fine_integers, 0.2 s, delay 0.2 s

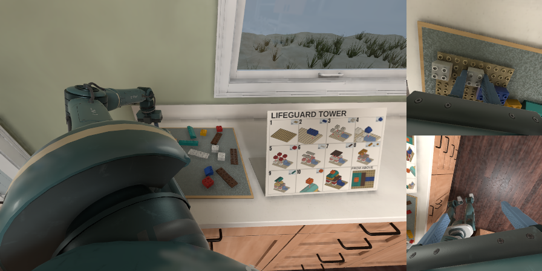R 384 -272 465, 0 0 -100, 0 -100 0, 110. L 203 759 33, 0 1 -100, 83 -56 0, 31. Base. Head 57 37. Camera 76 73 497, 43 67 -60, 84 -54 0
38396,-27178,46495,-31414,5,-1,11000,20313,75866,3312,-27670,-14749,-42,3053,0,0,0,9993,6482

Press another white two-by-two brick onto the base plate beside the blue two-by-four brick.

38407,-27174,46530,-31416,2,-1,11000,20380,75820,3369,-27677,-14758,8,4553,-11,-1,-1,9988,6481
